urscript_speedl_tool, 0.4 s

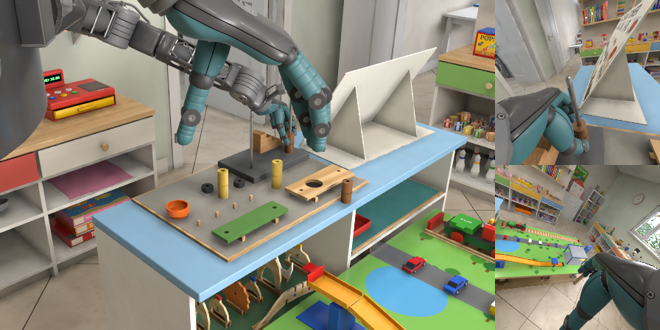R 2 197 470, 0 100 0, 100 0 7, 96, tips 15 -12 123, 21 106 124, 4 106 125, -13 107 122. L 119 606 1410, 39 91 -9, -27 2 -96, 42, tips 15 -18 124, 24 -75 126, 6 -74 125, -10 -41 60. Base. Camera 682, 0 44 90, 100 -1 0

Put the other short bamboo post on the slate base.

speedl(in_tool([0.000, 0.000, 0.000, 0.00, 0.00, 0.00]), a=5) # right
rq_move(0) # right
set_thumb([0.000, 0.000, 0.000]) # right
set_index([0.000, 0.000, 0.000]) # right
set_middle([0.000, 0.000, 0.000]) # right
set_ring([0.000, 0.000, 0.000]) # right
speedl(in_tool([-0.001, 0.001, -0.020, 0.00, 0.00, 0.00]), a=5) # left
rq_move(142) # left
set_thumb([0.000, 0.000, 0.000]) # left
set_index([0.000, 0.000, 0.000]) # left
set_middle([0.000, 0.000, 0.000]) # left
set_ring([0.000, 0.001, 0.008]) # left
set_base([0.000, 0.000, 0.000])
